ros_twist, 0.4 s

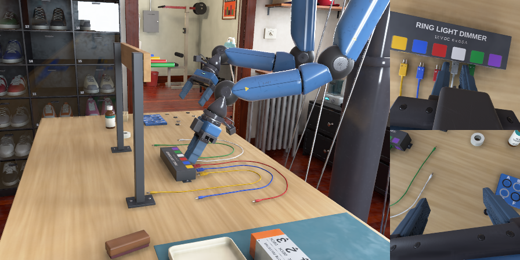R 466 -285 131, 61 26 -75, 50 -86 11, 94. L 572 50 22, 49 1 -87, 2 -100 0, 21. Base. Camera 877 984 407, -31 -91 -29, -95 31 3

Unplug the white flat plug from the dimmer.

right_twist: {linear: {x: 0.000, y: 0.000, z: 0.000}, angular: {x: 0.00, y: 0.00, z: 0.00}}
right_gripper: {position: 0.094}
left_twist: {linear: {x: 0.002, y: 0.002, z: -0.006}, angular: {x: 0.00, y: 0.00, z: 0.00}}
left_gripper: {position: 0.006}
cmd_vel: {linear: {x: 0.000, y: 0.000}, angular: {z: 0.000}}
